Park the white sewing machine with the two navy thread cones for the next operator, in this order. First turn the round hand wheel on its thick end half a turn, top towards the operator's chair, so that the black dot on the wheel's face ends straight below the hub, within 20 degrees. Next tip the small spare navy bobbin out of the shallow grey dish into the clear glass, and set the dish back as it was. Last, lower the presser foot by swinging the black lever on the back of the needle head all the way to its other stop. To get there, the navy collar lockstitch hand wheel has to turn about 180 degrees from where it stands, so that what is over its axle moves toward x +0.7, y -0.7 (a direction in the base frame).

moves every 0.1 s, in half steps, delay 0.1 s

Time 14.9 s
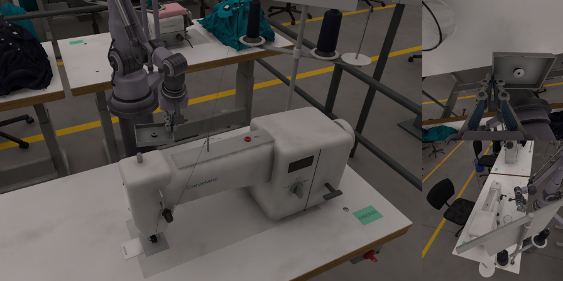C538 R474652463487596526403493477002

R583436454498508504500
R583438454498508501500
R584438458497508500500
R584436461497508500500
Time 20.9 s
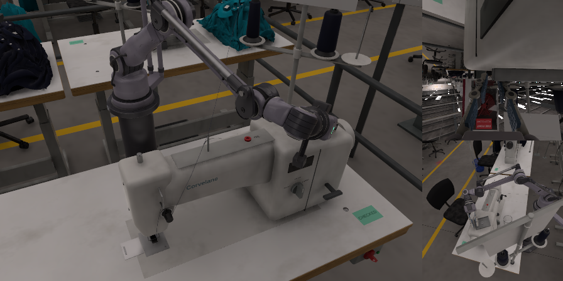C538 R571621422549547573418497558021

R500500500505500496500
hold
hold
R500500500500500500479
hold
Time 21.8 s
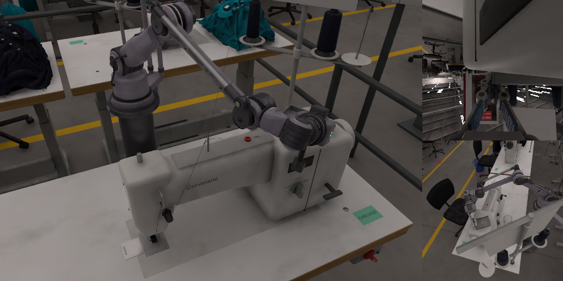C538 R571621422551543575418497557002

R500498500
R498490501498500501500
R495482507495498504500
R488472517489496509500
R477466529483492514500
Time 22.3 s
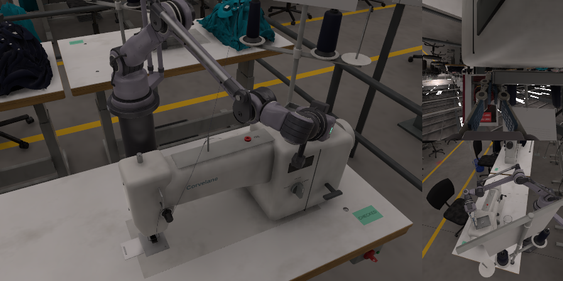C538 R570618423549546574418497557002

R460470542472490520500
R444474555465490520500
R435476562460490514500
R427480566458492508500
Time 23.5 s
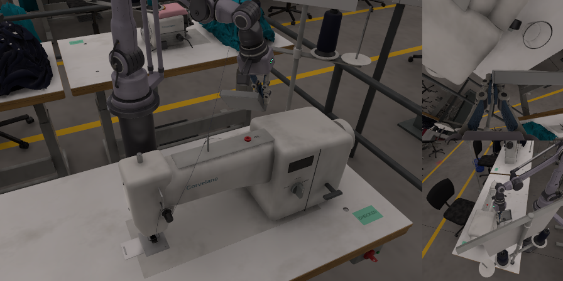C538 R536621449525596508412519544002

R460528488455496508500
R458530490455494505500
R459538494460492504500
R466540496470492501500
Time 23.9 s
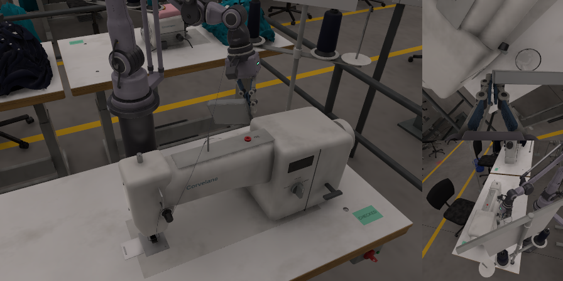C538 R527628447521595477410527533002

R478538497483496501500
R488532497491498502500
R494522499
R497514502
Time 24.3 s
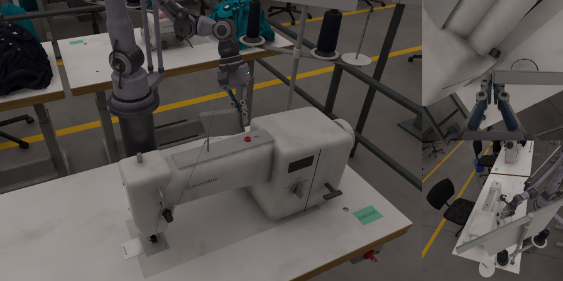C538 R523636446521592466408530526002

R498508501500500500500
hold
hold
R505506503494496502500
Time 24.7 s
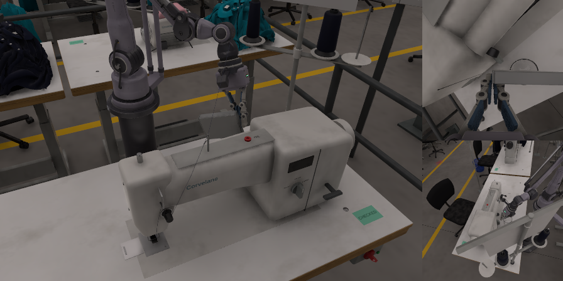C538 R522637447521592466408531526002

R511512507487492503500
R513514510483488504500
R513514513480486503500
R510512515475490504500
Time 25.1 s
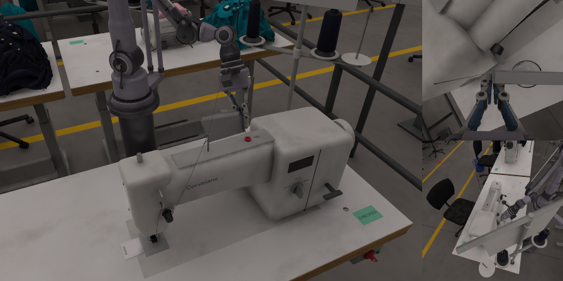C538 R525640448521588458406531517002

R504508515473496504500
R501506514471498505500
R502506512471500505500
R502506512473500504500
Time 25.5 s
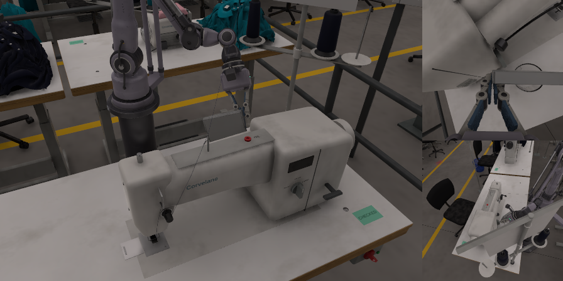C538 R526642451520578441405530507002

R502508512473500504500
R502508512471500505500
R502508512473500504500
R500508510477500503500
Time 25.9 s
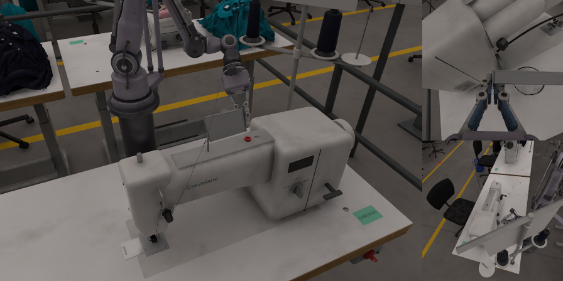C538 R526643454518564426404528500002

R501506507483502504500
R501504504491502502500
hold
hold
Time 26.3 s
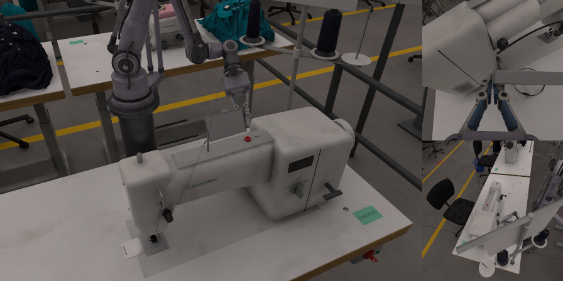C538 R526644455517556419403526498002

hold
hold
hold
hold
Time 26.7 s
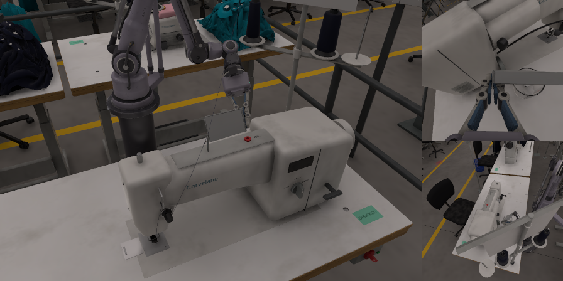C538 R526645455517557419403526498002

R503490495513500500500
R508480491528502500500
R520472489540506502500
R534464491545510505500
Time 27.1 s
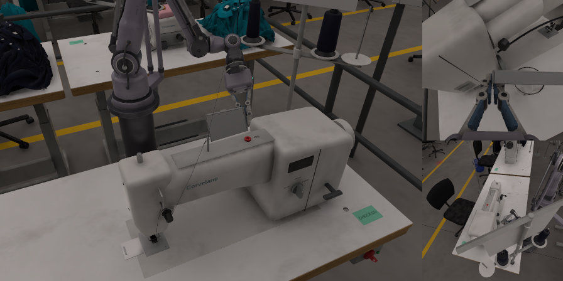C538 R527642454515567428403526503002

R543466496549512507500
R548470500552512504500
R544472503553510499500
R535470505553508493500
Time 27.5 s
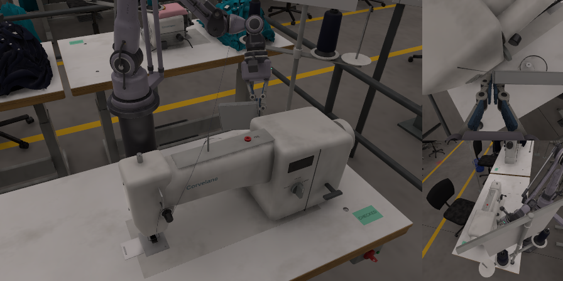C538 R537635453507590457404518520002

R529460508554506490500
R527450504553504493500
R524440501554502498500
R523436497554500503500
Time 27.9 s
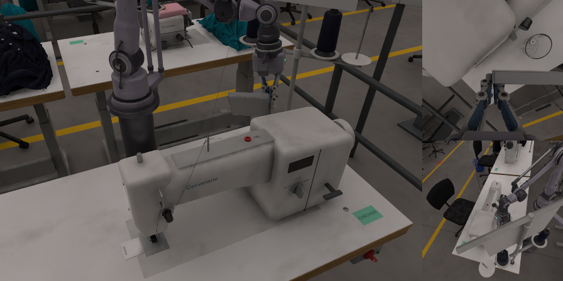C538 R543625454511599495406512531002

R530442489554500503500
R539452484556502499500
R550466473555506492500
R558478461551512487500
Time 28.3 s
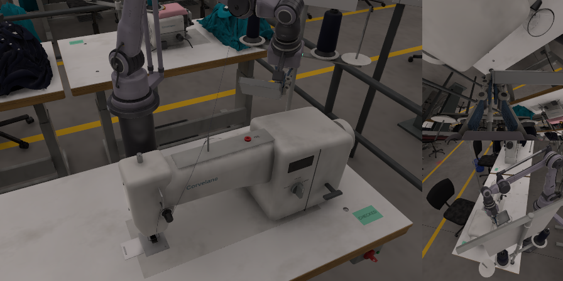C538 R550613452512593535406499534002

R564488449550516483500
R562496440549520481500
R556504429547522478500
R550508422544522478500
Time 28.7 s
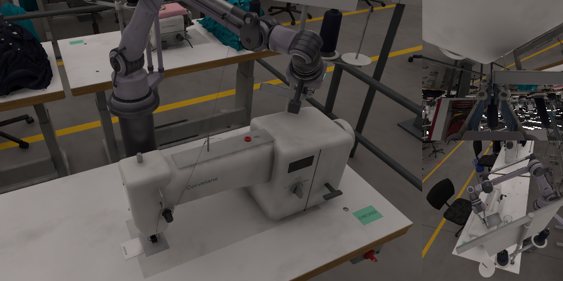C538 R563611440529572563411497545002

R537514424537520478500
R524520434531516481500
R515524452523512487500
R508528468514508492500
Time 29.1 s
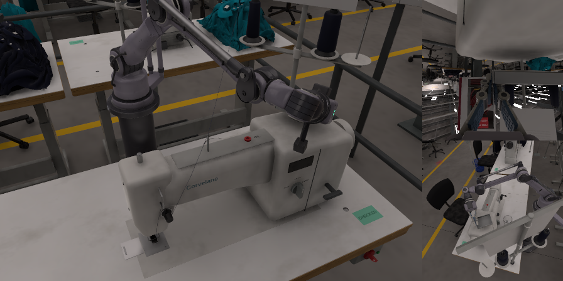C538 R570614425547548574417497556002

R503528485506504495500
R499526493503502498500
R499520498
R500514500500500500515
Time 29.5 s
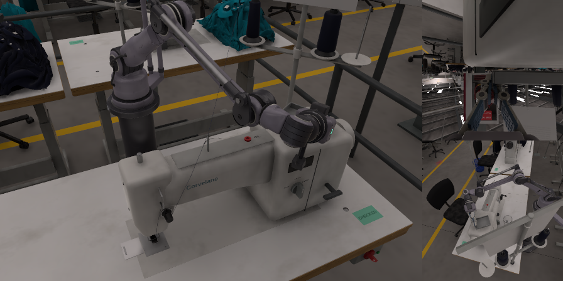C538 R570620421551543575418497558002

hold
hold
hold
R500500500497500502500
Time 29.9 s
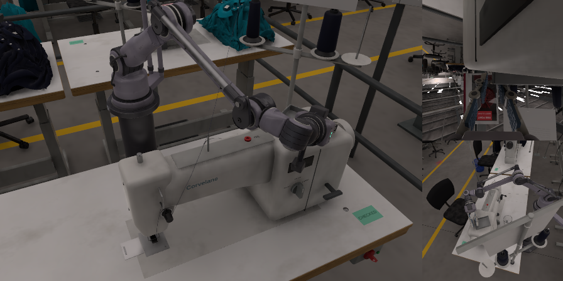C538 R571621421551543575418497558021

R501498502486500511500
R501496502472500520500
R502496503463498524500
R502496503462498526500
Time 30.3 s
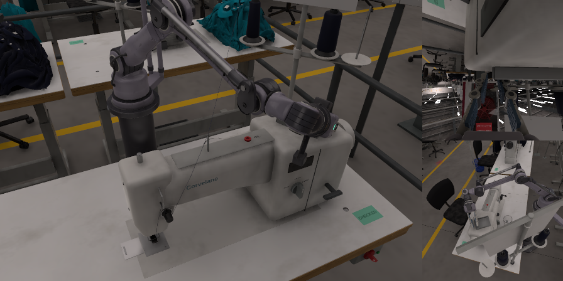C538 R571621422546557568419496558021

R502498503462498526500
R504498505462498526500
R504500505463500527500
R504500505464500526500
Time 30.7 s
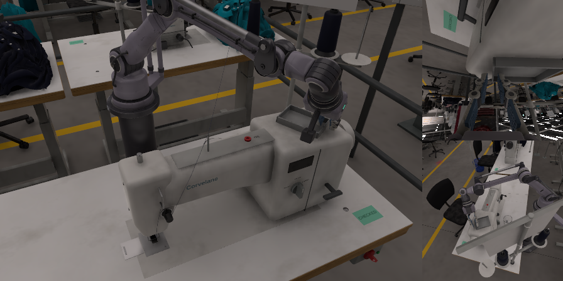C538 R571620422531582549418497557021

R504500505463498524500
R504502505462498526500
R504504505462498526500
R504502505463498524500
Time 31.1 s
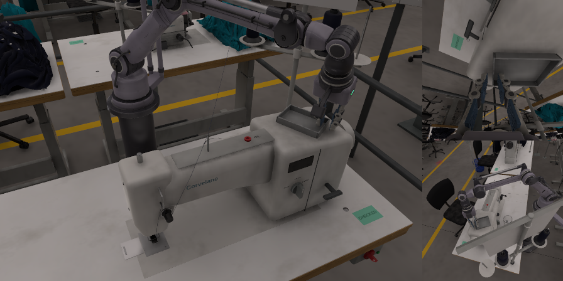C538 R572620423513596524418497558021

R502502503477500516500
hold
R500500500498500501500
hold
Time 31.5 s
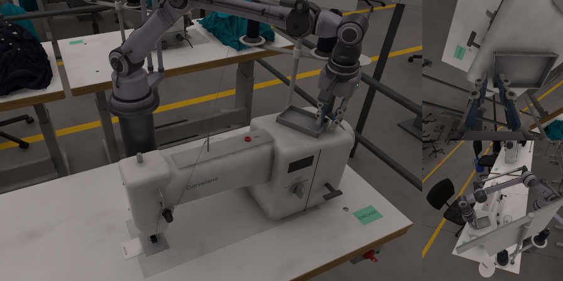C538 R573621424504599511419497558021

hold
R499500498500500500479
hold
hold
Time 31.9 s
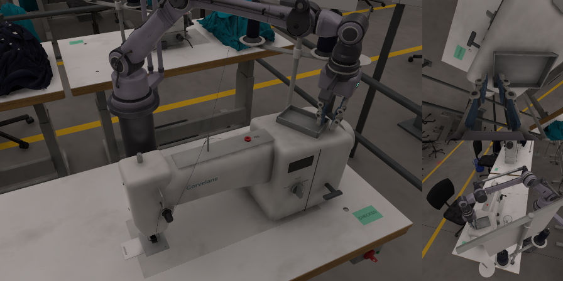C538 R573621424503599510418497558015

hold
hold
R498496501
R497490502
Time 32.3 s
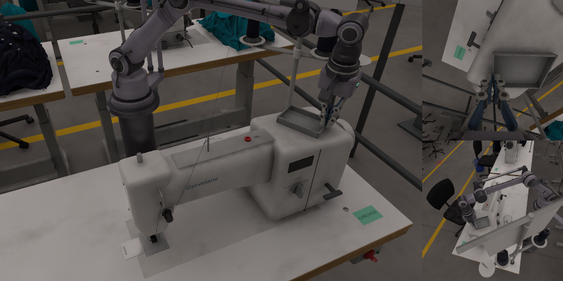C538 R572621424503599510418497558002

R491482502500498500500
R483474504501496502500
R463470509501490502500
R443472512501484502500
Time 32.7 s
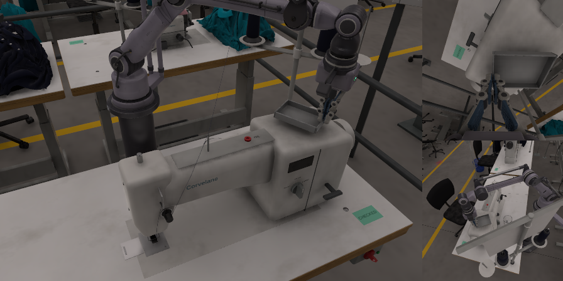C538 R570616425503599511417496556002

R420476518502480503500
R402482522504476505500
R393488524502472503500
R391494523502470503500
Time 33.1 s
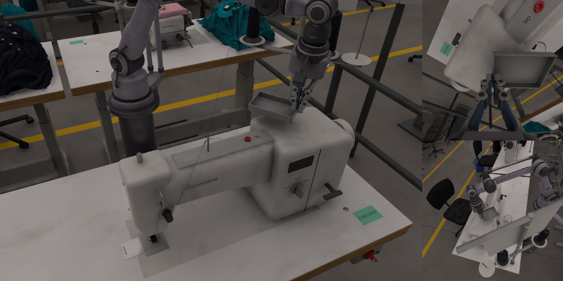C538 R551612429499599512409494541002

R391502523501470502500
R392508525498470501500
R396522527496474498500
R401534530493478498500
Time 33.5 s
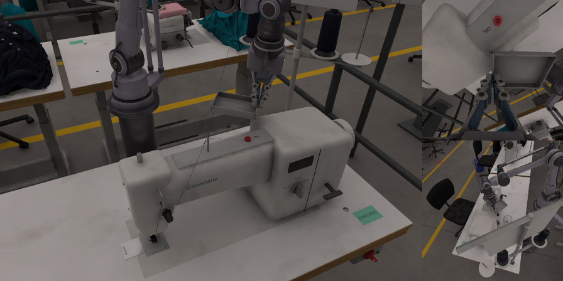C538 R528613434497599511402494520002

R407548531490482497500
R415558532488484497500
R420568528488486497500
R425574524489486496500
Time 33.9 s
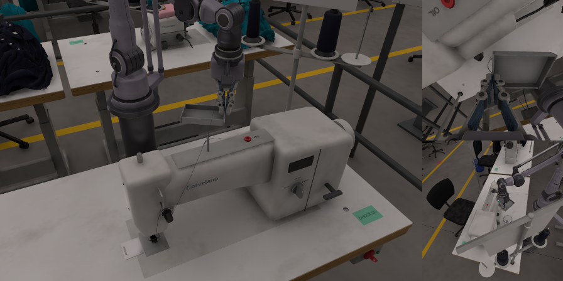C538 R509624441499600503400498507002

R430580515493482498500
R435586508497476502500
R443590492505468506500
R450592479513460507500
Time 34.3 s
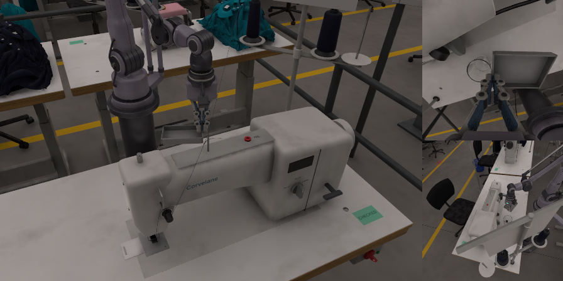C538 R494642444499600499400499492002

R461592470519460508500
R467594468521462507500
R479584471517470505500
R491572476511482501500
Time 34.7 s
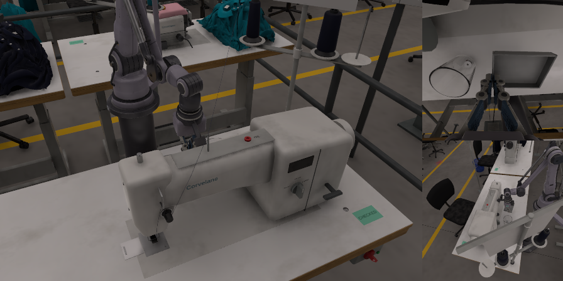C538 R486663438494599512407499464002

R499558483
R503544490
R503532495
R502526496
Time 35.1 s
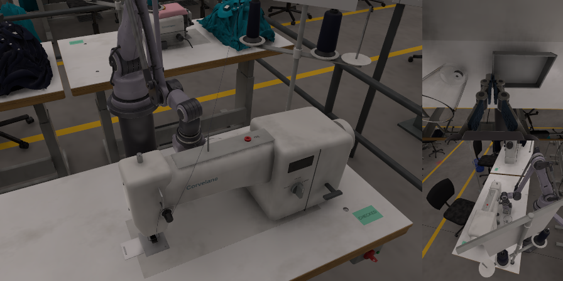C538 R485675435493599515409500459002

R502518499
R502512499500500500513
R502508499
hold
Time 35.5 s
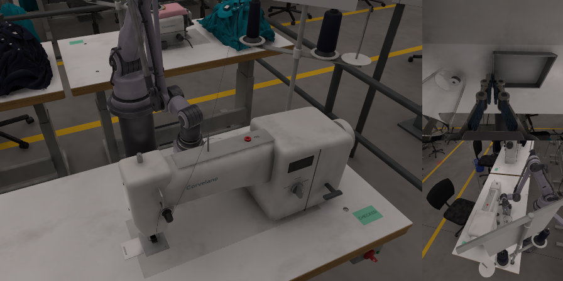C538 R486678434493599515409500459008

R500500500
hold
hold
R500490500
R498480501
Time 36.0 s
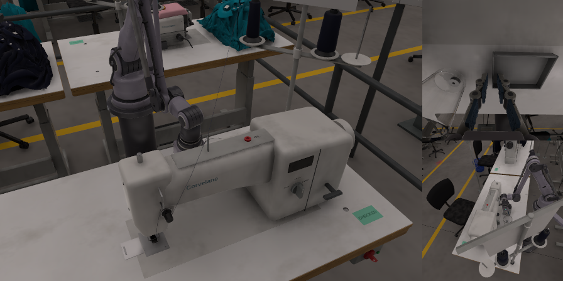C538 R486678434493599515409500459019

R494470505499498498500
R486460508496496498481
R464456519486488496500
R442458526477480493500
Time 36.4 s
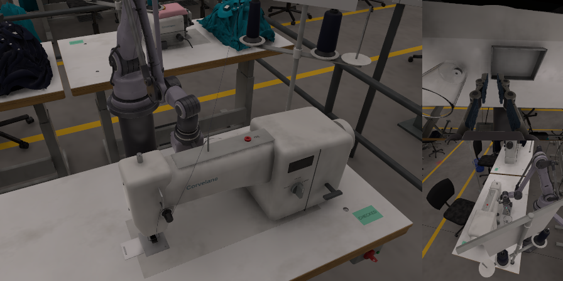C538 R483671436494599512410500457014

R424468527469474494500
R420476515466470496500
R428472483468470502500
R442466449475472507500
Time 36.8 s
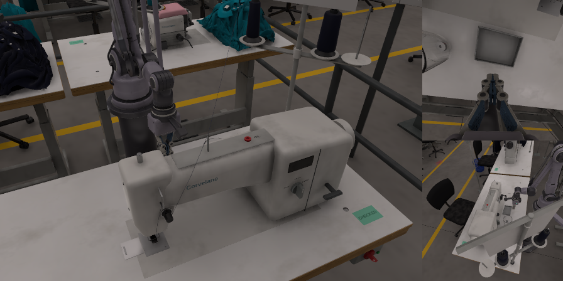C538 R468664440497599489420492441000

R457460424482474509500
R468456413485478510500
R470450408482476509500
R468450413479472509500
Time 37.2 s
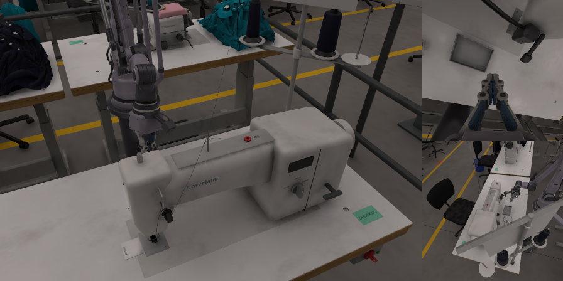C538 R459655424495597475433478429000

R470468424478472510500
R476492435479476509500
R489516458487486506500
R498532481
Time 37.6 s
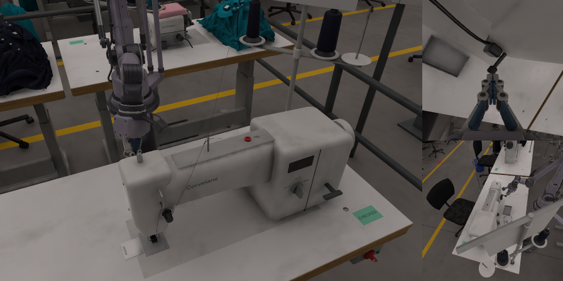C538 R452650409495592461449464422000

R502536493
R505534496
R505534496500500500500
R507532492
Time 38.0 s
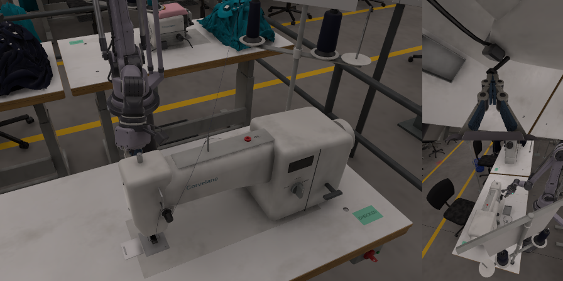C538 R453658407495591459450462422000

R507524489
R505516491
R503508495
hold
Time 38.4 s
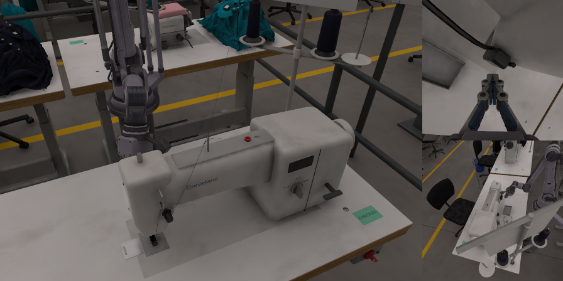C538 R454662405495591459450462422000

hold
hold
R497484512500500500521
R496466527500500500540
R498448540500500500540
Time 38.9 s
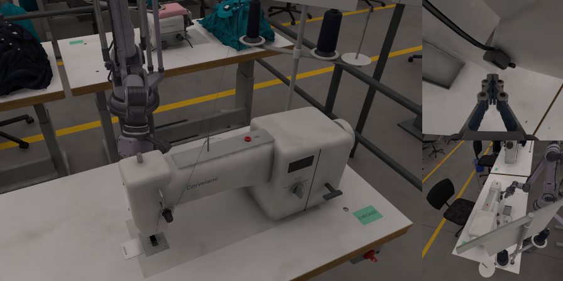C538 R454661406495591459450463422000

R505436545500500500540
R510432548500500500540
R512432544499500498540
R510442535499500498540
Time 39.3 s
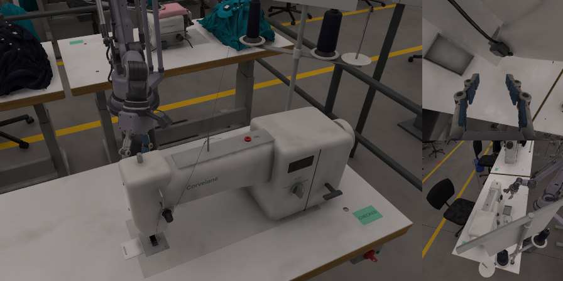C538 R455648415495592460450463422065

R506458526500500500519
R504476515
hold
hold
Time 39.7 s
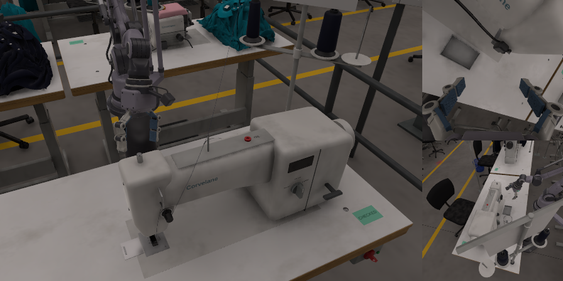C538 R456639421495592460450463422106

hold
hold
hold
hold
